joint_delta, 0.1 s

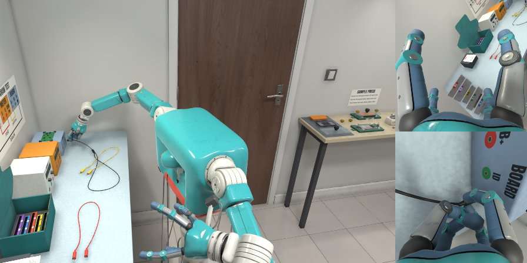R joints 20 95 -39 77 97 -42 53, 444 -707 40, 45 -14 -88, 37 -87 33, 0, tips 0 18 96, 13 0 120, 0 14 121, 19 0 72. L joints 11 62 56 102 -55 90 -109, 340 473 395, 58 -80 -15, -79 -60 13, 126, tips 0 73 123, 73 0 123, 0 -73 123, -73 0 123. Torso joints 401. Base. Camera 513 950 914, -41 -78 -46, -89 45 4

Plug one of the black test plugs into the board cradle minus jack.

R517486501484491487496501t500506490i480500487m500479487r498500507 L500500499500500500500500 B500500500
